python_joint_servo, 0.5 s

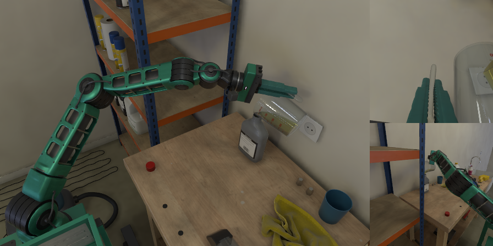R joints 57 54 -90 72 -19 8 -24, 41 -931 382, -61 -78 -17, 22 4 -97, 9. Camera -424 -280 924, 65 -35 -68, -50 -87 -2
arm.servo_j([0.992, 0.942, -1.568, 1.250, -0.338, 0.145, -0.419])
arm.gripper.move(0.009)

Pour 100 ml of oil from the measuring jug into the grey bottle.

arm.servo_j([0.989, 0.944, -1.571, 1.252, -0.333, 0.143, -0.421])
arm.gripper.move(0.000)
